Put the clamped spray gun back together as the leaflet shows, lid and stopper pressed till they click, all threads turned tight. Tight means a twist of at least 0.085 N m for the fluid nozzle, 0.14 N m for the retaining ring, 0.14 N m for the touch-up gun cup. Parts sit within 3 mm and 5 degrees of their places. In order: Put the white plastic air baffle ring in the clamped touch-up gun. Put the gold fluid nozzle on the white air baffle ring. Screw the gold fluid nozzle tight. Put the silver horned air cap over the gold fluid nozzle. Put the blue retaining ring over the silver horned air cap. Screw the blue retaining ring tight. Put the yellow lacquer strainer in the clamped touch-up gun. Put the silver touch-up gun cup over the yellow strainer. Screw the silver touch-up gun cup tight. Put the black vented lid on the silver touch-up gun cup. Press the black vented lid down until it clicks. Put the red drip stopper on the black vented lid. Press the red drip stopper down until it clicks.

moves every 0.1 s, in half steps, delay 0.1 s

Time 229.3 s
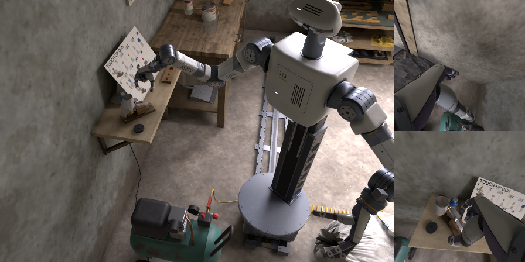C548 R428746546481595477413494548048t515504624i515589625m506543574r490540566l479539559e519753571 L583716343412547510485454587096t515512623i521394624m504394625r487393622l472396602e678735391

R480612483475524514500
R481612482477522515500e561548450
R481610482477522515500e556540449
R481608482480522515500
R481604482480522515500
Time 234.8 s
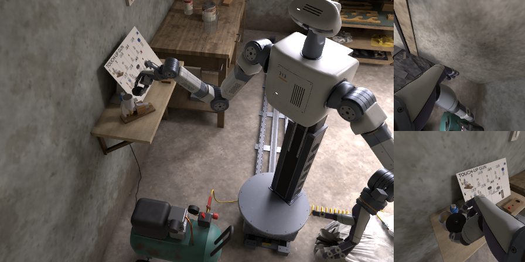C548 R421741539442576470453500589035t515512624i515578625m506545562r490543556l478542551e521764541 L583716343412547510485454587096t515512623i521394624m504394625r487393622l472396602e678735391

R426526494500508500500
R454530496
R481524499
hold
R500504500
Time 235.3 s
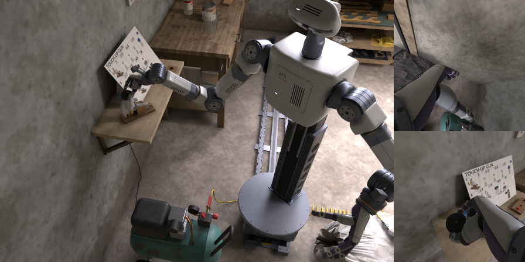C548 R408746538441576472457500590035t515512624i515578625m506545562r490543556l478542551e514760538 L582716343412547510485454587096t515512623i521394624m504394625r487393622l472396602e678735391

hold
hold
hold
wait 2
R500500497
hold
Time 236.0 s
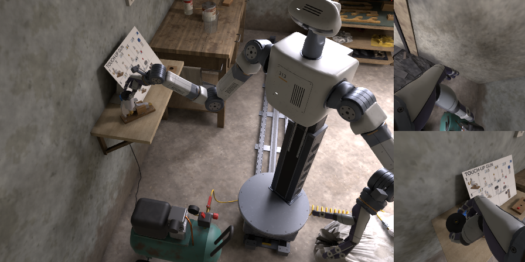C548 R408746538441576472457500590035t515512624i515578625m506545562r490543556l478542551e514760538 L582716343412547510485454587096t515512623i521394624m504394625r487393622l472396602e678735391

R498500499
hold
hold
R502502501
R499506502t502513499
R499508502e501500508
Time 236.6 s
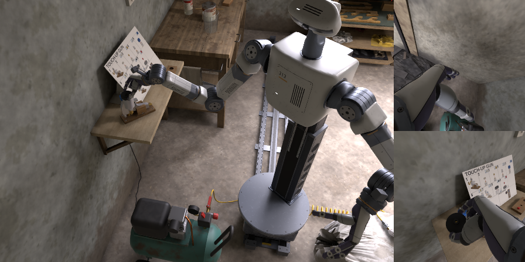C548 R408746538441576472457500590035t515512624i515578625m506545562r490543556l478542551e514760538 L582716343412547510485454587096t515512623i521394624m504394625r487393622l472396602e678735391

R499510502
R500510500
R500510500
R500512500
R500514500
